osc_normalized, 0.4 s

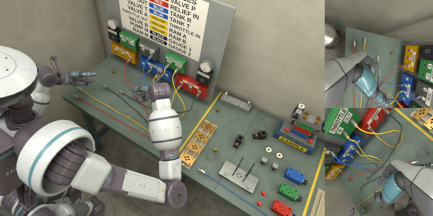R 594 -68 1024, -5 93 -36, 40 -31 -86, 16, tips 22 33 153, 23 83 155, 9 54 93. L 545 220 1001, 74 -64 -19, -16 -44 88, 74, tips 21 5 154, 26 -123 155, 8 -56 109. Base. Camera -68 -651 2067, 50 32 -80, 56 -83 2

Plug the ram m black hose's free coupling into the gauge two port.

[0.000, 0.000, 0.000, 0.000, 0.000, 0.000, 0.73, 0.000, 0.000, 0.000, 0.000, 0.000, 0.000, 0.000, 0.000, 0.000, 0.000, 0.000, 0.000, 0.000, 0.000, 0.000, -0.43, 0.000, 0.000, 0.000, -0.024, 0.003, -0.003, 0.007, 0.009, -0.026, 0.000, 0.000, 0.000]
